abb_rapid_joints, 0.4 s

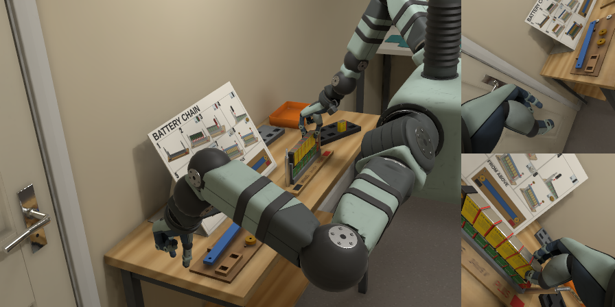R joints 139 35 -16 115 -9 17 -40, 477 -377 899, 2 -3 -100, 100 -1 2, 14, tips 12 25 104, 20 51 105, 5 52 105, -8 36 47. L joints 150 98 50 112 74 -3 -93, 413 419 993, -1 0 -100, -94 35 1, 16, tips 13 -19 105, 13 -60 105, 5 -36 62, -9 -34 55. Torso joints 745. Base. Camera -142 1116 1623, 47 -77 -43, -87 -49 -7
T_ROB_R: MoveAbsJ [139.0,34.7,-15.7,115.0,-8.6,16.8,-39.5], vmax, fine, tool0;
T_ROB_R: g_MoveTo 14.1;
T_ROB_R: Set_thumb [11.7,24.8,104.3];
T_ROB_R: Set_index [20.0,51.2,105.4];
T_ROB_R: Set_middle [4.9,51.7,105.3];
T_ROB_R: Set_ring [-8.3,35.8,47.2];
T_ROB_L: MoveAbsJ [149.7,98.0,49.5,112.1,73.5,-2.6,-92.6], vmax, fine, tool0;
T_ROB_L: g_MoveTo 16.2;
T_ROB_L: Set_thumb [13.2,-19.2,104.9];
T_ROB_L: Set_index [12.8,-59.6,105.3];
T_ROB_L: Set_middle [4.8,-36.4,62.4];
T_ROB_L: Set_ring [-8.6,-33.9,55.0];
Set_torso [745.3];
Set_base [0.0,0.0,0.0];

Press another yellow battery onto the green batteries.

T_ROB_R: MoveAbsJ [139.0,34.8,-15.8,115.2,-8.7,17.0,-39.6], vmax, fine, tool0;
T_ROB_R: g_MoveTo 21.0;
T_ROB_R: Set_thumb [11.6,21.1,104.1];
T_ROB_R: Set_index [20.1,56.3,105.3];
T_ROB_R: Set_middle [4.9,56.8,105.2];
T_ROB_R: Set_ring [-8.2,35.0,47.9];
T_ROB_L: MoveAbsJ [149.8,98.1,49.7,112.2,73.7,-2.6,-92.6], vmax, fine, tool0;
T_ROB_L: g_MoveTo 16.6;
T_ROB_L: Set_thumb [13.1,-19.3,104.9];
T_ROB_L: Set_index [13.0,-59.1,105.4];
T_ROB_L: Set_middle [4.7,-36.5,62.6];
T_ROB_L: Set_ring [-8.6,-33.5,54.3];
